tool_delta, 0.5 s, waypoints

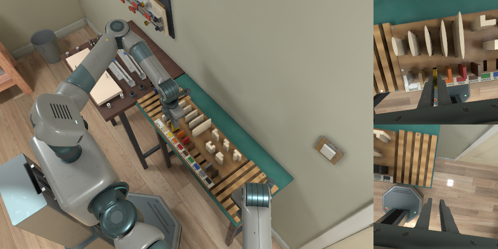R 141 1033 252, 0 100 0, 59 0 -81, 21. L -128 1139 725, 0 100 0, 59 0 -80, 9. Base. Camera 1200, -5 84 53, 100 6 0

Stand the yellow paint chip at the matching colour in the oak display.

R500500500 L500498510500500500491 B500500500
